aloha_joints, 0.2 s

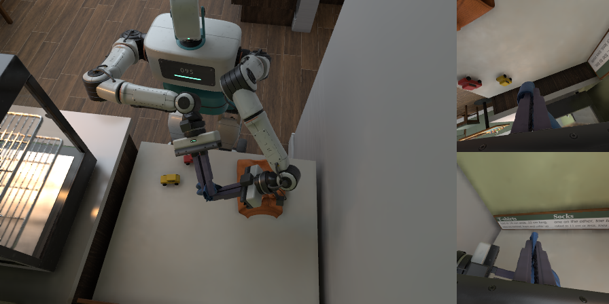R joints 108 -2 -85 83 -124 68 -88, 573 185 1017, 75 39 -53, 22 -91 -36, 6. L joints 126 -8 139 86 85 97 -151, 535 194 899, 16 -80 -57, 98 4 21, 4. Torso joints 195. Base. Camera 888 299 1829, -49 -9 -87, -21 98 1
[2.205, -0.134, 2.427, 1.505, 1.477, 1.698, -2.643, 0.03, 1.889, -0.030, -1.487, 1.451, -2.160, 1.186, -1.532, 0.05, 0.195, 0.000, 0.000, 0.000]

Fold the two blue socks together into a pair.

[2.204, -0.129, 2.431, 1.500, 1.473, 1.699, -2.768, 0.00, 1.884, -0.029, -1.488, 1.459, -2.168, 1.184, -1.518, 0.03, 0.195, 0.000, 0.000, 0.000]
